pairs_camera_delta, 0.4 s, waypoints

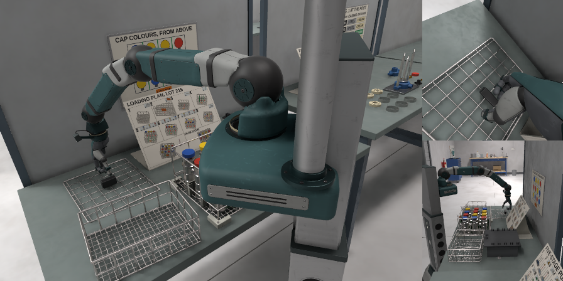R -390 124 1163, 45 89 -4, -50 28 82, 28, tips 15 27 125, 22 69 99, 5 71 105. Base. Camera 1443, -6 -88 -46

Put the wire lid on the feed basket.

position x=-1 y=+23 z=+13 grip=+1 thumb thumb_x=+0 thumb_y=+0 thumb_z=-1 index index_x=+0 index_y=+0 index_z=+0 middle middle_x=+0 middle_y=+0 middle_z=-1
